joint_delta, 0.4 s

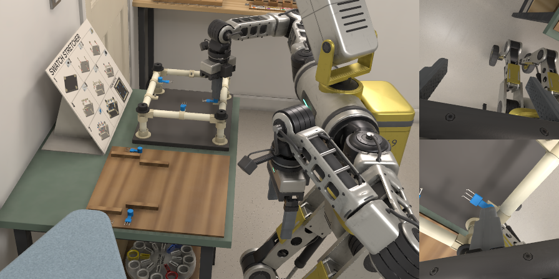R joints 77 101 -70 130 -84 94 81, 276 -392 130, 1 0 -100, -78 -63 -1, 0. L joints 89 84 -53 139 119 -112 61, 238 297 222, 0 0 -100, 0 -100 0, 110. Torso joints 348. Base. Camera 508 1121 920, -12 -84 -53, -99 11 5

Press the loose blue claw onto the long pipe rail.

R503497511498511515502500 L502499501498502498501500 B500500500
